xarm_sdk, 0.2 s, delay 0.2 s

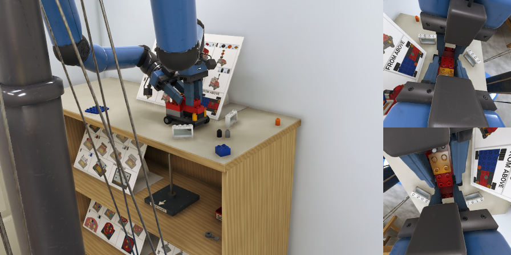R 451 52 89, 0 0 -100, 100 2 0, 30. L 451 94 92, 2 -85 -52, -100 -2 -1, 40. Base. Camera -445 -738 458, 69 62 -36, 66 -75 -3
right.set_servo_cartesian([450.8, 51.5, 88.7, 179.9, 0.1, 91.2])
right.set_gripper_position(274)
left.set_servo_cartesian([451.1, 94.3, 92.3, -179.4, -58.5, -89.2])
left.set_gripper_position(365)
base.move(0.0, 0.0, 0.0)

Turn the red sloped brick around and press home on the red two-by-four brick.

right.set_servo_cartesian([452.0, 51.6, 90.5, 180.2, 0.1, 91.2])
right.set_gripper_position(2)
left.set_servo_cartesian([450.2, 93.9, 83.3, -179.8, -57.4, -88.8])
base.move(0.1, 0.1, 0.0)
